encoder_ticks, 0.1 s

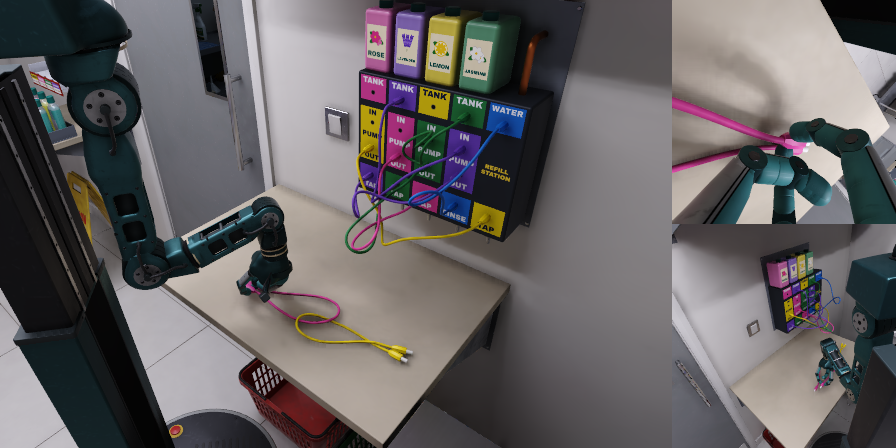R joints -12 -9 117 -9 -105 -130, 262 80 929, -43 30 -85, -63 58 52, 23, tips 0 29 106, 13 8 150, -13 7 150. Torso joints 823. Base. Camera 338 -815 1713, 12 82 -56, 99 -16 -2
1907,1949,3378,1942,848,566,23,0,29,106,13,8,150,-13,7,150,823,0,0,2048

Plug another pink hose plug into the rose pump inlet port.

1783,1972,3427,1735,810,709,8,0,29,106,-8,-5,136,9,-6,134,823,0,0,2048
